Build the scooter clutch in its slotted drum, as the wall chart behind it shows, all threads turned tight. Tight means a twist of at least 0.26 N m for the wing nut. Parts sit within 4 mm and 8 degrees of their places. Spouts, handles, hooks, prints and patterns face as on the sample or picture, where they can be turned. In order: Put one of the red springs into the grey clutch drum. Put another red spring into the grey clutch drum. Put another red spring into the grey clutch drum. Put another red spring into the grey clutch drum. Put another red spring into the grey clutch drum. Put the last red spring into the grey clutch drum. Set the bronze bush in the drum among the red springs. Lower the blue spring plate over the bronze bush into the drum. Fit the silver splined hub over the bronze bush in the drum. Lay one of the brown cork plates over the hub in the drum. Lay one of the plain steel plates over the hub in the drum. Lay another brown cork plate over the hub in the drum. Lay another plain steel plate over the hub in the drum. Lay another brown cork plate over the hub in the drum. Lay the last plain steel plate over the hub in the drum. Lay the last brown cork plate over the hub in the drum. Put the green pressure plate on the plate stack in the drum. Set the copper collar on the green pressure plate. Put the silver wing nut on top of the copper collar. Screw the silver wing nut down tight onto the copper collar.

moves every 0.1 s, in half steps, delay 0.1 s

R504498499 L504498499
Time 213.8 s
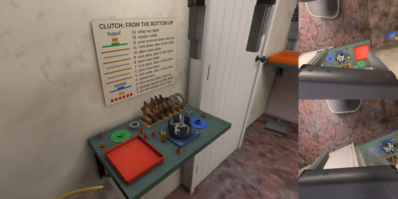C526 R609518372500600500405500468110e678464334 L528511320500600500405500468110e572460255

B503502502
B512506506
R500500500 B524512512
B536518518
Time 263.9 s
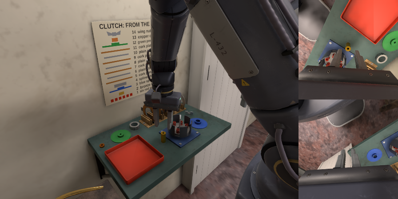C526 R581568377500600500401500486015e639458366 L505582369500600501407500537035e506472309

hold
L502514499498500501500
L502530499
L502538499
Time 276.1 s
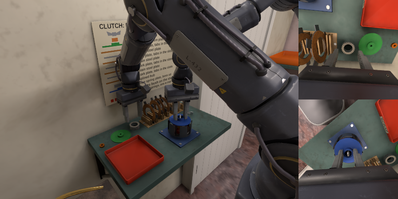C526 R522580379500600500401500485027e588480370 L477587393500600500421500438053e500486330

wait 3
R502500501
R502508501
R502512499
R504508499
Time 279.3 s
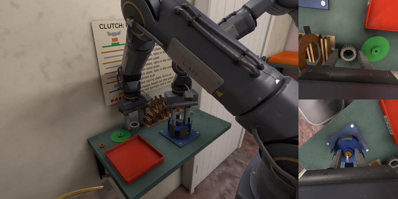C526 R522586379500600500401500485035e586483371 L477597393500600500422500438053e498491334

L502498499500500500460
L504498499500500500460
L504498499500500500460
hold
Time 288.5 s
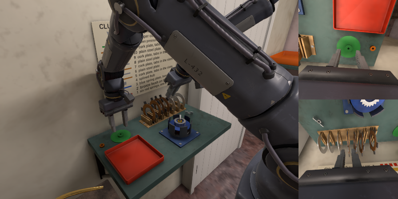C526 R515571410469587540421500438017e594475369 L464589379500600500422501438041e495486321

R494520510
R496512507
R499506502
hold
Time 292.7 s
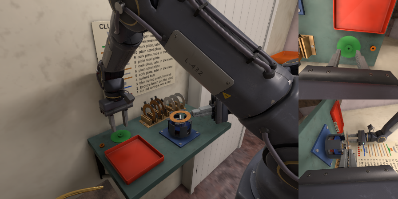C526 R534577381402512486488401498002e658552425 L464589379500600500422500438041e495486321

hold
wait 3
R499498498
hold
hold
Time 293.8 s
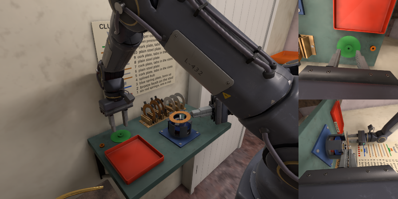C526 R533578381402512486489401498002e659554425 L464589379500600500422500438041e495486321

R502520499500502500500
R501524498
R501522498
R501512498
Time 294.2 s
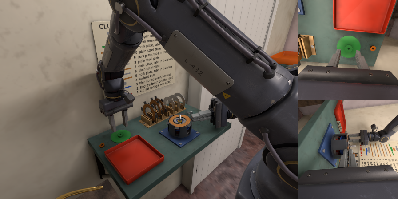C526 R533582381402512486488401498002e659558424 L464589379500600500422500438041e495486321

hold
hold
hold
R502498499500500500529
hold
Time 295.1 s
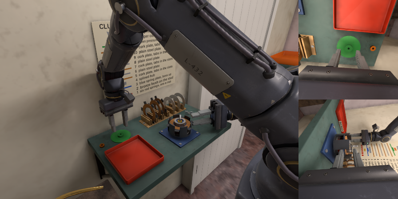C526 R534583381402512486488401498031e659560424 L464589379500600500422500438041e495486321

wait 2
R508498500500500500484
R519494501501500498500
R523484502508498491500
R521468502517498481500
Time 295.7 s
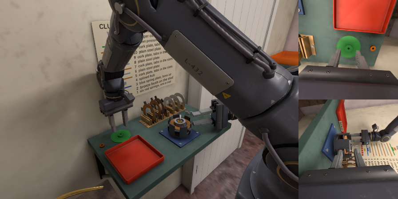C526 R535583381402513487488401498031e661558424 L464589379500600500422500438041e495486321

R516458504524498474500
R510458506523498473500
R507462510523500473500
R503466518525500472500
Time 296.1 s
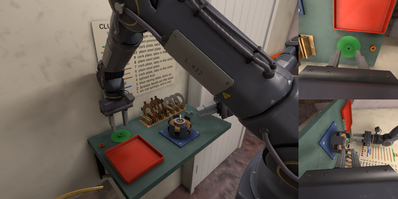C526 R539574382406533489469407482015e652513423 L464589379500600500422500438041e495486321

R497468526527498470500
R493474533525498470500
R492476538525500472500
R491478540525500472500
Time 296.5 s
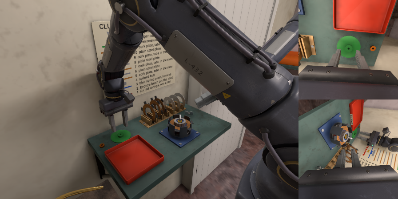C526 R538569387415552495452418467015e645489411 L464589379500600500422500438041e495486321

R490480538523498473500
R489484541523498473500
R491488540525500472500
R490492538525500472500
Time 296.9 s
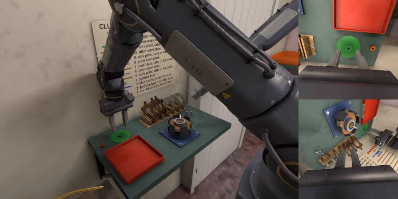C526 R535565397429570506436440452015e631467386 L464589379500600500422500438041e495486321

R490496538525500472500
R491502542525500470500
R491508542525500470500
R491512542527498471500
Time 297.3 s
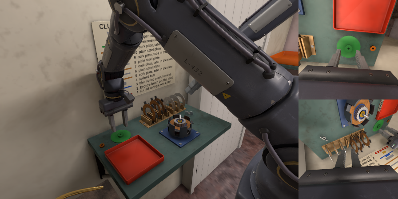C526 R533564405443580517427460444015e619463372 L464589379500600500422500438041e495486321

R491516542527498471500
R491516542525500472500
R489520541522500475500
R488528539519500478500
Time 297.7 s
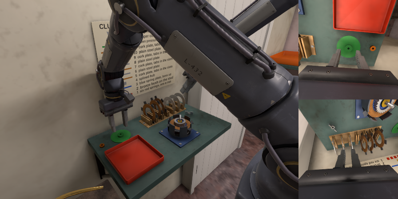C526 R530568415463586534422491438015e599468358 L464589379500600500422501438041e495486321

R490530530513500486500
R494520516507500494500
R498510509
hold
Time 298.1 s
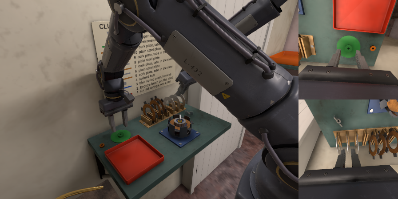C526 R528573420471587541422503438015e592473357 L464589379500600500422501438041e495486321

hold
hold
R501508502499500502500
R498518509
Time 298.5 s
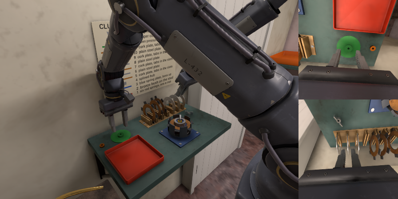C526 R528574421470586541422502438015e592473357 L464589379500600500422501438041e495486321

R497524511499500502500
R496522509499500502500
R496518507
R498514507
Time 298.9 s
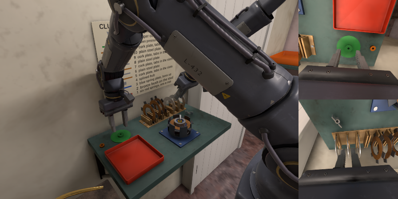C526 R527579423469586540421500438015e590476361 L464589379500600500422501438041e495486321

hold
hold
R502498499500500500485
hold
hold
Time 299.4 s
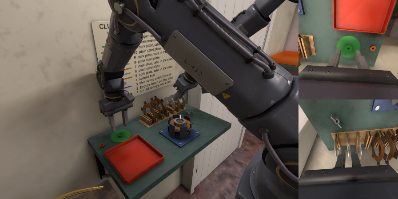C526 R526580424469586540421500438015e588477362 L464589379500600500422501438041e495486321

hold
hold
hold
R502496499
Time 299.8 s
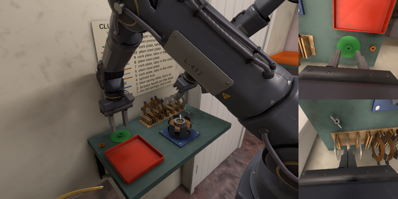C526 R526581424469586540421500438001e588477362 L464589379500600500422501438041e495486321

R502484499
R504466499499500502500
R510450493495500505500
R518442484490500509500
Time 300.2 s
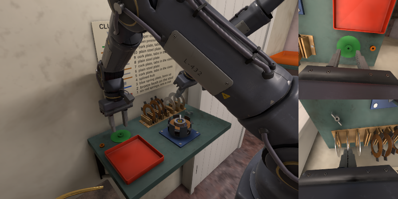C526 R526576423468586539421499438000e590475362 L464589379500600500422501438041e495486321

R532454472484502517500
R540470464477504523500
R538478458474504526500
R532476458473502529500
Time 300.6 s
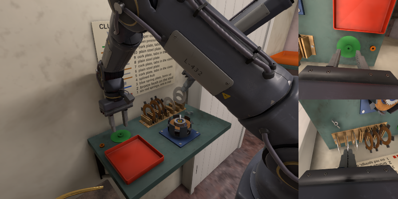C526 R533568417457586528422480441000e605467366 L464589379500600500422501438041e495486321

R519472457475502528500
R509470458474504526500
R501466454472504527500
R496466455474502526500
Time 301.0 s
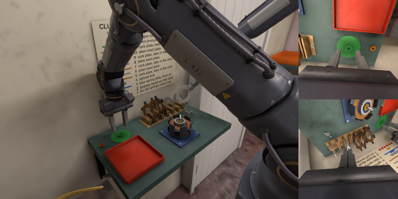C526 R536562408441579514427454449000e623463376 L464589379500600500422501438041e495486321

R494466456474502526500
R492468457473502529500
R492478457475502528500
R491488455474504526500
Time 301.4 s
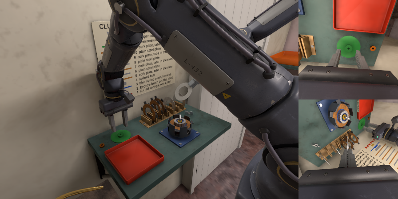C526 R534555398424566500439430463000e640469390 L464589379500600500422501438041e495486321

R491500453472502527500
R491512453473502529500
R491524455475504528500
R492534457475504528500
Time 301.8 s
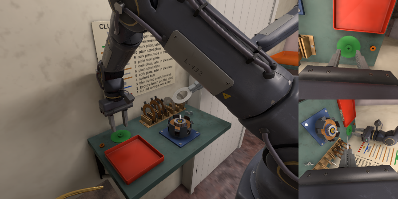C526 R531558388413549491454414480000e648490412 L464589379500600500422500438041e495486321

R492548457477502527500
R492556465479502522500
R494558473485500515500
R499554482492500509500
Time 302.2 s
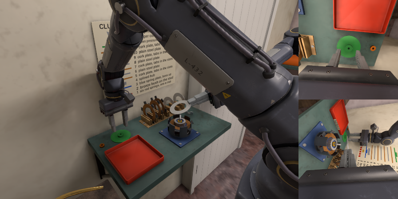C526 R529569381406532486468405494000e649528427 L464589379500600500422500438041e495486321

R502538491
R501522496
hold
hold
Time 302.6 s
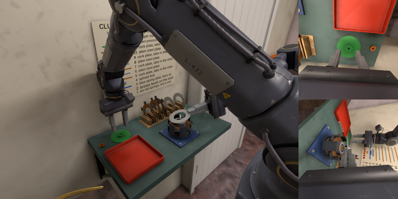C526 R529575380406531486470405495000e649537427 L464589379500600500422500438041e495486321

hold
R502500499
R502502499498500501500
R502510499
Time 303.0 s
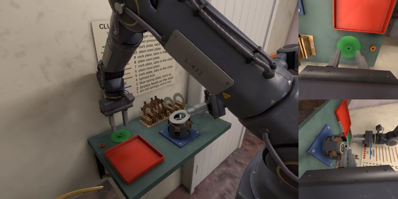C526 R529576380406531486469405496000e649537428 L464589379500600500422500438041e495486321

R502516499
R501520498
R501518498
R501510498
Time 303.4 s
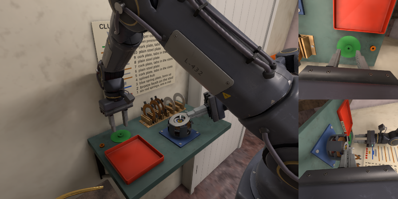C526 R529580380406531486470405496000e649542427 L464589379500600500422500438041e495486321

hold
hold
R502498499501500502510
R502498499501500502507
hold
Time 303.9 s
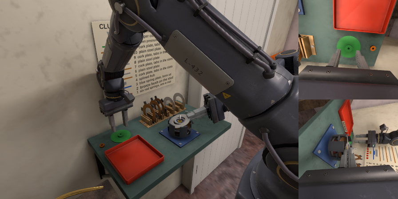C526 R529580380406530486470405496000e650543427 L464589379500600500422500438041e495486321

R504496501
R511494501
R520494503
R521492502
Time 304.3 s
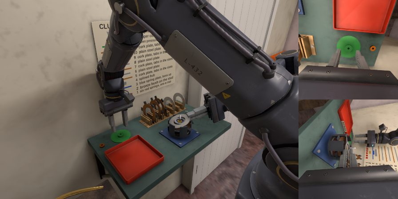C526 R531580380406530486470405496005e652543427 L464589379500600500422500438041e495486321

R513494501
hold
hold
R513498501
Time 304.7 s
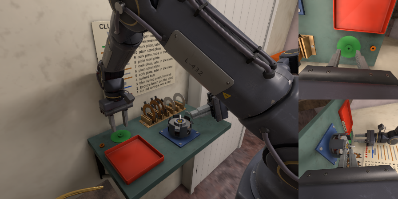C526 R533579381406530486470405496005e654542427 L464589379500600500422500438041e495486321

R526492503500500500512
R530470504
R526450505503500497500
R510446507509498489500
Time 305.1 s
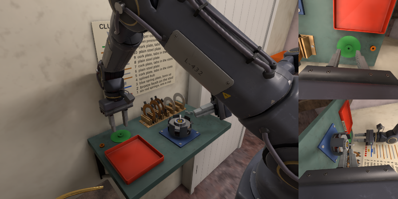C526 R538575382406530486470405496011e659533426 L464589379500600500422500438041e495486321

R493452512517498481500
R482466518523498477500
R476480519526498474500
R474488520525498472500
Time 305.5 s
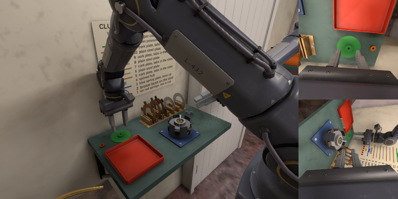C526 R536566385411545490457411483017e649499418 L464589379500600500422500438041e495486321

R474488520526498474500
R474488520524498474500
R476492519522498475500
R478492517523498477500
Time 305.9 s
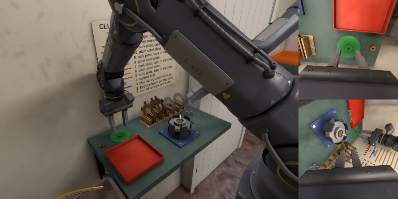C526 R531565389421561497443424469017e637479403 L464589379500600500422500438041e495486321

R482494516521498479500
R480494516521498479500
R476496519523498477500
R476498519526498474500
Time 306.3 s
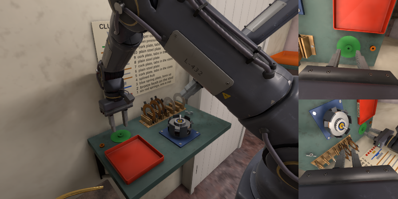C526 R525563393433574507431442456017e617464373 L464589379500600500422500438041e495486321

R475498522527498471500
R475498522527498471500
R475500522526498474500
R475502522526498474500
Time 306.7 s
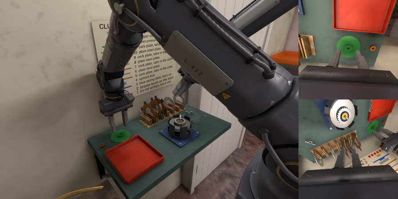C526 R520563397447583518424463447017e603465355 L464589379500600500422501438041e495486321

R475504522526498474500
R473506522526498474500
R474516524523498479500
R477522523517498485500
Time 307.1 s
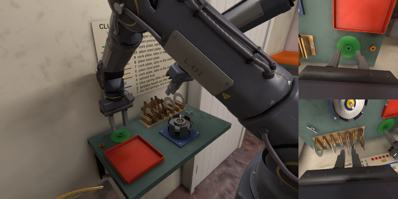C526 R513564402465587535420492441017e586476338 L464589379500600500422501438041e495486321

R488520516508500491500
R496512509503500497500
hold
hold
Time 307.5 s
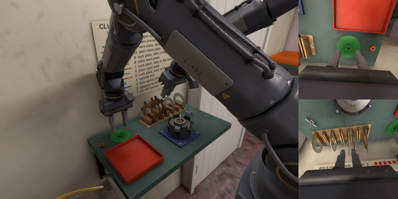C526 R510568406470587540420500440017e582481338 L464589379500600500422501438041e495486321

hold
hold
R499508504
R496518507
R494524510
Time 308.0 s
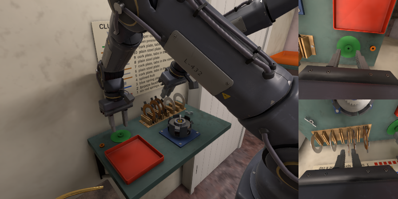C526 R510569406470587540420500440017e581481338 L464589379500600500422501438041e495486321

R494524510
R496518509
R497514505
R499506502
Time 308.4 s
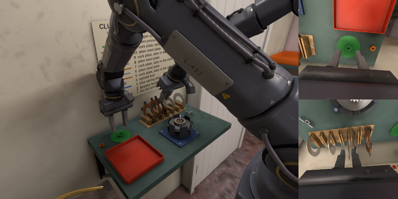C526 R508574408470587540420500440017e578485341 L464589379500600500422501438041e495486321

hold
hold
R502498499500502500483
hold
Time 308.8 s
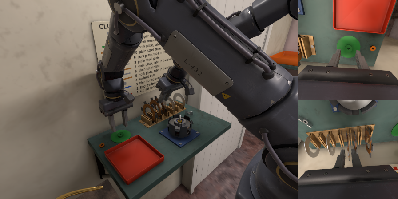C526 R508575409470587540420500440017e578485341 L464589379500600500422501438041e495486321

hold
R504498499
hold
hold
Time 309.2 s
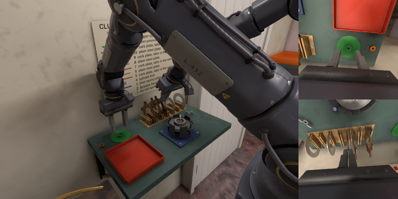C526 R508575409470587540419500441002e577485341 L464589379500600500422501438041e495486321

R502496499
R502482499
R504464499
R507436494
R513414488499500502500
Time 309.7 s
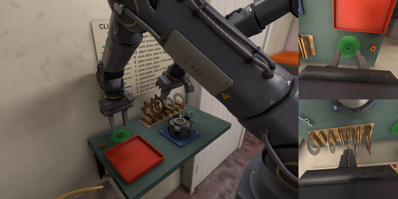C526 R508570409471587540419500441002e580482340 L464589379500600500422501438041e495486321

R521404478494500508500
R531410470489500513500
R533430470483500521500
R532448472479500527500
